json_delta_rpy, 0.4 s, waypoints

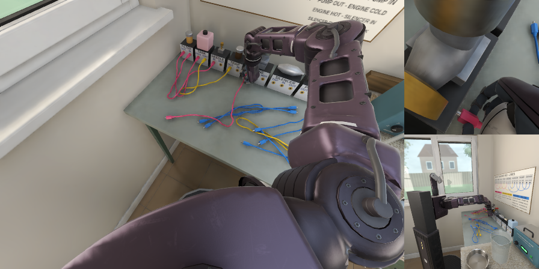R 572 -395 27, 50 22 -84, -66 -53 -53, 3, tips 16 28 90, 17 49 91, 6 38 53, -8 36 47, -18 35 42. Base. Head -19 62. Camera 112 -24 516, 44 -15 -88, -33 -94 0

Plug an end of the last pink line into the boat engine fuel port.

{"arm": {"position": {"x": 7.6, "y": -6.6, "z": 3.4}, "rotation": {"roll": 0.8, "pitch": 0.7, "yaw": -1.9}, "grip": 0.00, "thumb": {"thumb_x": 1.7, "thumb_y": 12.2, "thumb_z": -6.1}, "index": {"index_x": 1.1, "index_y": -10.8, "index_z": -6.9}, "middle": {"middle_x": 0.0, "middle_y": -0.3, "middle_z": -0.7}, "ring": {"ring_x": -0.5, "ring_y": 0.8, "ring_z": -0.3}, "little": {"little_x": 0.3, "little_y": 0.0, "little_z": 0.0}}, "base": {"forward": -0.1, "left": 0.1, "turn_left": 0.0}, "head": {"pan": 0.1, "tilt": 0.0}}
